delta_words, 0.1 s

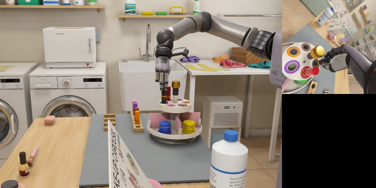R 88 280 1151, -2 100 -2, -18 -3 -98, 13, tips 13 26 104, 20 53 105, 6 52 105, -8 36 47. Base. Camera 486, 0 26 97, 100 -1 0

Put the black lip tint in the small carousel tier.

R down 8 close 13t501510497i499496499m500494498r500499501 B500500500
